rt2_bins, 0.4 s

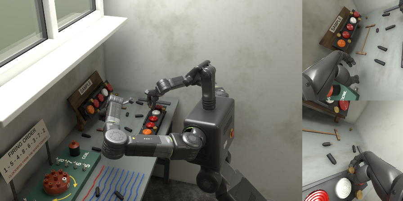R 488 -273 73, 0 0 -100, 84 -55 0, 16, tips 15 31 125, 24 62 125, 7 62 125, -10 42 56, -22 42 51. L 539 120 153, 0 0 -100, -86 50 0, 35, tips 14 -22 124, 24 -72 126, 6 -72 125, -10 -40 66, -22 -39 59. Base. Camera -294 1261 1132, 39 -77 -51, -88 -47 2

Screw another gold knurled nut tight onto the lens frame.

0 129 129 128 126 129 48 252 128 128 128 128 128 128 128 128 128 128 128 128 128 128 128 129 129 128 128 128 128 161 128 128 128 128 128 128 128 128 128 128 128 128 128 128 128 128 128 128
